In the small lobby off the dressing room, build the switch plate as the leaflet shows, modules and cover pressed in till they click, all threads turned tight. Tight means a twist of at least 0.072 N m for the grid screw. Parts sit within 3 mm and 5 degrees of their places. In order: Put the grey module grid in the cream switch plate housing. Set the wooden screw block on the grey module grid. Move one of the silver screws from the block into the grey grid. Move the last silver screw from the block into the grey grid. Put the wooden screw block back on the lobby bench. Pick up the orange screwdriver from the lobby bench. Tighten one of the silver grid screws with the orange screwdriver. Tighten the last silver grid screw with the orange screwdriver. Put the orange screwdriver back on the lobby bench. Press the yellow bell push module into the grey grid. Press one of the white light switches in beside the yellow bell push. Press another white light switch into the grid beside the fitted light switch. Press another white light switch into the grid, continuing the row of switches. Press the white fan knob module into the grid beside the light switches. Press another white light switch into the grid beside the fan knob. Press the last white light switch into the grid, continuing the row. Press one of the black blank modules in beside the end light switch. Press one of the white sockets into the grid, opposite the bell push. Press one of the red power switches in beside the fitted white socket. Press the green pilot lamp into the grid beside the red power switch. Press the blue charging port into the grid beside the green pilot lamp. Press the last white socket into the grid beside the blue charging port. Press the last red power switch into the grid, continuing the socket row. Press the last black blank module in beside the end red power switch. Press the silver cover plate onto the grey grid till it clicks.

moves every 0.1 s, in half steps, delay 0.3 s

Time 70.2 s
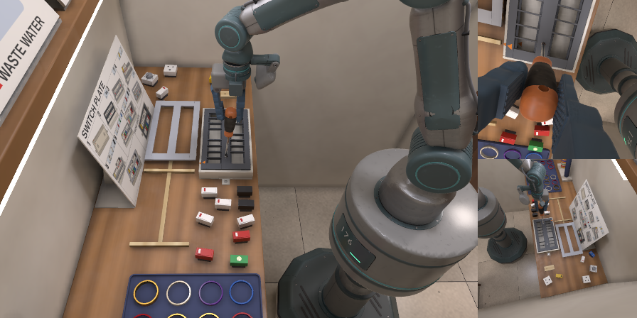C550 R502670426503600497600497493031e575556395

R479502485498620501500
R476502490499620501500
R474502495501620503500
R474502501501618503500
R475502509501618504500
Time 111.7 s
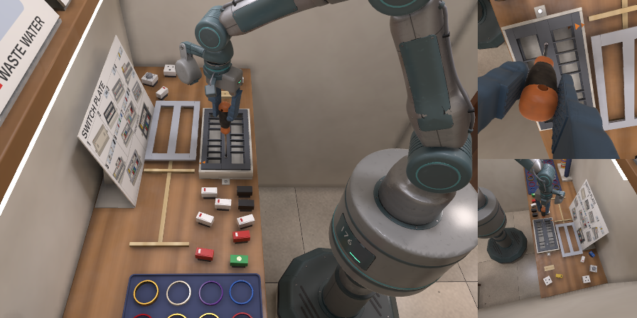C550 R490671431501600504412499547031e567561398

R497484508500440500500
R495492518500402500500
R498494521500384500500
R503494520498382500500
R509496521500382500500
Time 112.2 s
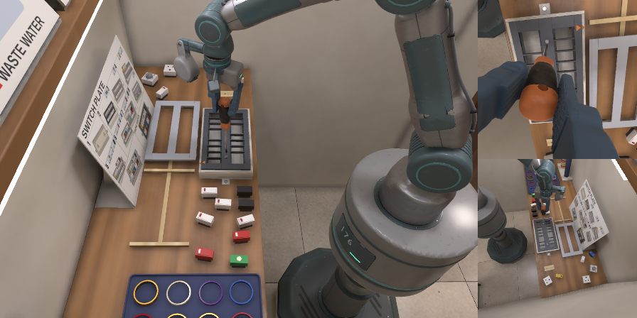C550 R489667432500600505402499518031e569560397

R512496524500382500500
R518496528500380500500
R523496531500380500500
R527496535500380500500
R529496539502380499500
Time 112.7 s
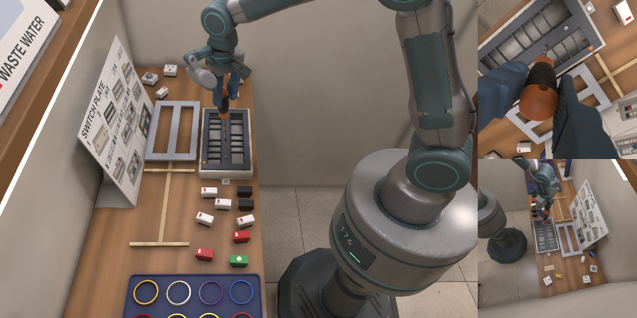C550 R490666438495600502437499422031e570559401

R528498547502380500500
R527498553500380498500
R525496559501380498500
R522496562500380500500
R519496564501380501500
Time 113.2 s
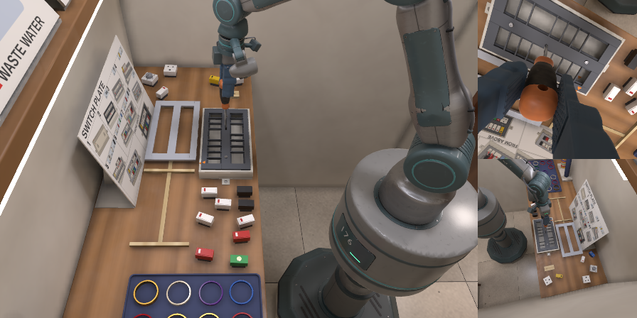C550 R496666449496600497541499409031e572561407

R515498567501384502500
R511498560503398501500
R506496548502420500500
R504496526502454500500
hold
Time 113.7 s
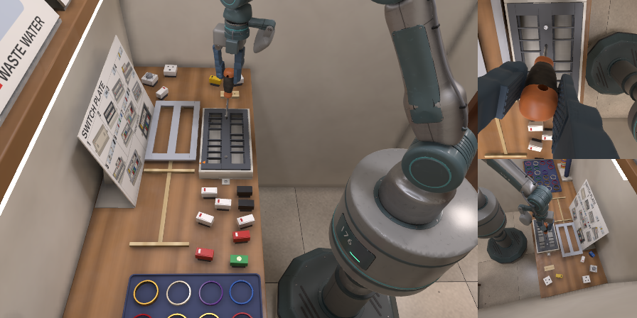C550 R501666466501600494600499492031e569566416

hold
hold
R501502504500498500500
R498508510
R498512510500500502500
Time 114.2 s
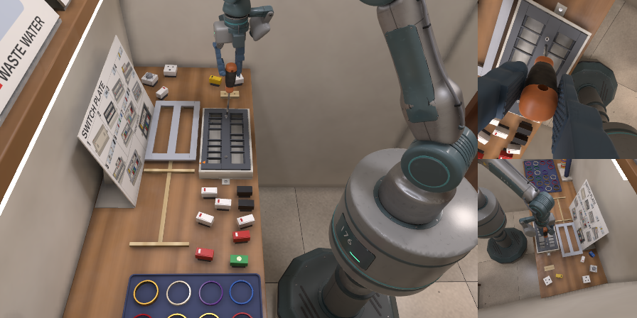C550 R501666471502600496598499520031e568567417

R501510504
R504508499
R503506496500508500500
R500502488500548500500
R498500479500592500500
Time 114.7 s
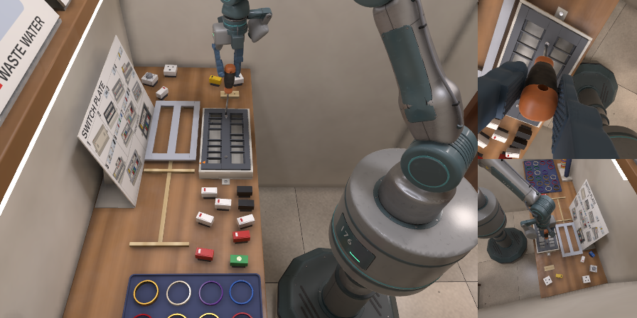C550 R500669473502600495598499520031e567568419

R494500475500614502500
R489500475498618502500
R484500480499620503500
R480500484498620501500
R477500489499620501500
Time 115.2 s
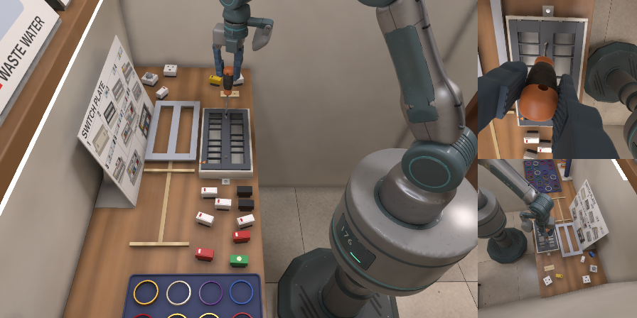C550 R499670469499600496590499457031e568567417

R477498495499620502500
R477498500499620504500
R477498505499618504500
R479498512500618504500
R482498516501620504500
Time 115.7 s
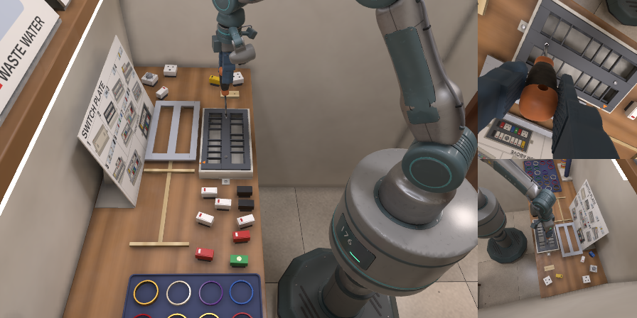C550 R493670466496600499502499400031e565567415

R489498520500620504500
R490498522501618504500
R497498525500618503500
R502498525501620503500
R508498524504620503500
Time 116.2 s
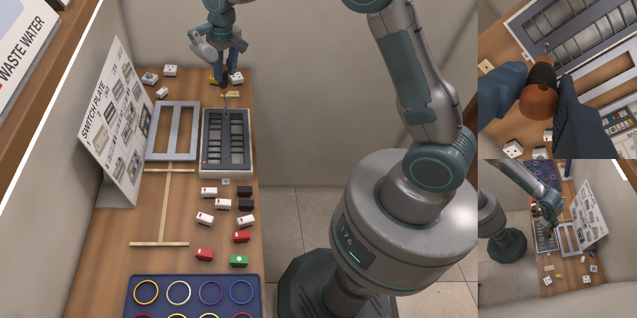C550 R488670470498600503413499451031e561571417

R513498522504620502500
R519498518502620501500
R522498516501620502500
R526498510501618502500
R526498505503618500500
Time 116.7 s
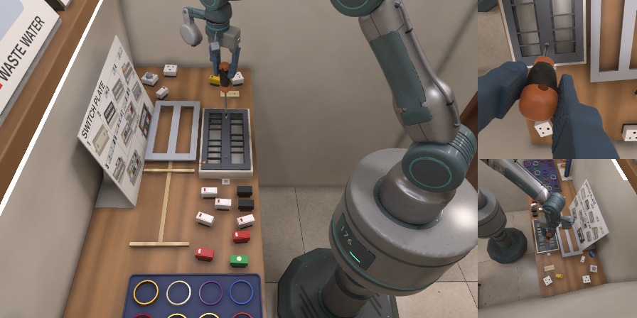C550 R489670476502600504416500555031e560574421

R529498500503620499500
R528498496500612500500
R518490496500572500500
R506484497502520498500
R492484500501456498500
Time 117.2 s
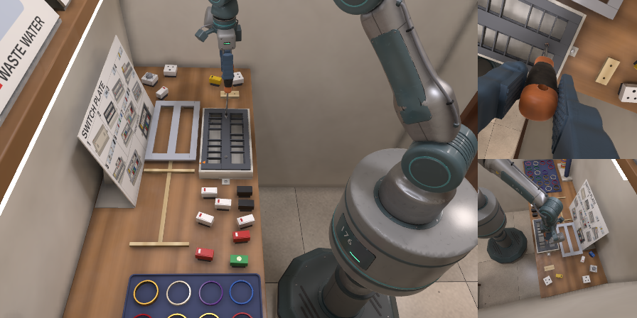C550 R495670478504600500509499600031e563573422

R484492501500408500500
R480496501500386500500
R478498497500384502500
R480498491500384502500
R483496485499384502500
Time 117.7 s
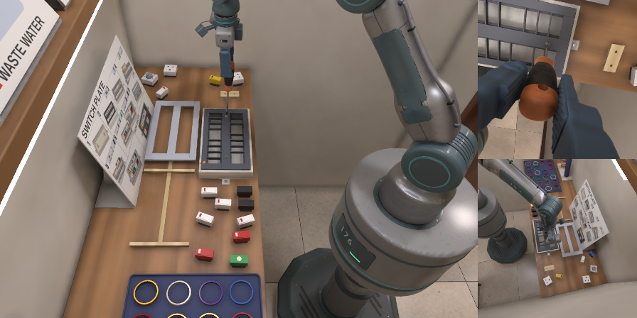C550 R494668478505600502487499599031e561573421

R485496480500382500500
R489496478500382500500
R494496476500384500500
R499496473498384501500
R505496474498382500500
